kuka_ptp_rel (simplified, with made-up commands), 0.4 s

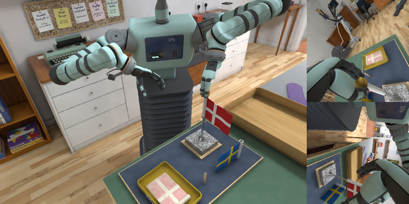R joints 58 64 -30 127 -97 71 85, 419 -88 276, 57 39 -72, -61 79 -6, 70, tips 13 -2 105, 17 81 106, 3 81 105. L joints 121 69 -98 123 -116 59 -137, 471 98 280, 0 0 -100, -88 48 0, 21, tips 13 -22 104, 20 -55 105, 6 -56 106. Torso joints 227. Base. Camera 1079 -129 689, -82 4 -57, 10 99 -6

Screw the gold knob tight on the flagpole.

R: PTP_REL {A1 -0.11, A2 0.07, A3 0.09, A4 -0.01, A5 0.10, A6 -0.01, A7 -0.12}
R: GRIP(69.6)
L: PTP_REL {A1 3.89, A2 -5.72, A3 -1.85, A4 1.06, A5 -10.20, A6 15.89, A7 22.40}
L: GRIP(32.5)
L: SET_thumb({thumb_x 0.2, thumb_y 6.0, thumb_z 0.2})
L: SET_index({index_x -0.5, index_y -8.9, index_z 0.1})
L: SET_middle({middle_x 0.2, middle_y -6.0, middle_z 0.3})
